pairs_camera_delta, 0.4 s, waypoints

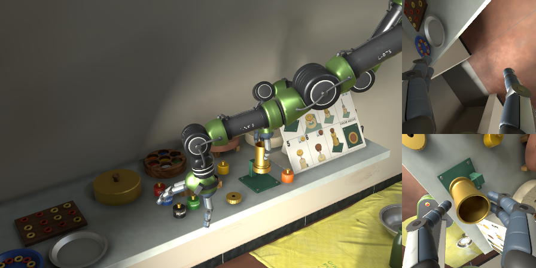R 237 59 1867, -1 74 67, -18 -66 73, 66, tips 0 -42 145, 12 41 147, -12 41 147. L -47 219 1390, -43 75 50, 87 49 2, 126, tips 0 75 145, 12 -74 147, -12 -74 147. Base. Camera 1061, -4 -89 -45

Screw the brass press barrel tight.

R: position x=+1 y=-1 z=+2 rotation rx=-2.1 ry=-51.6 rz=-26.5 grip=+1 thumb thumb_x=+0 thumb_y=+0 thumb_z=+0 index index_x=+0 index_y=+0 index_z=+0 middle middle_x=+0 middle_y=+1 middle_z=+0 | L: position x=+0 y=+0 z=+0 | base forward=+0 left=+0 turn_left=+0.0
